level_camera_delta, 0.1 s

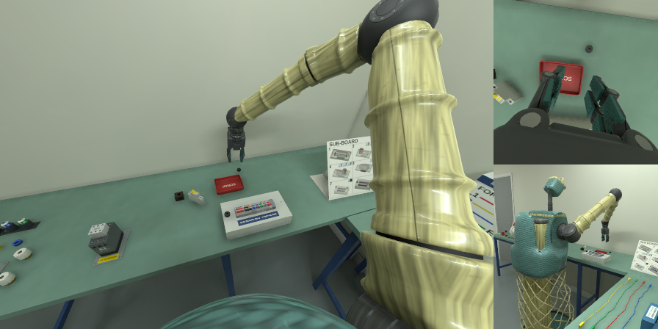R -58 493 686, -8 98 19, 99 5 11, 46. Base. Camera 675, 0 62 78, 100 0 0

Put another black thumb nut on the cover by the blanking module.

R503507544493492495500 B500500500
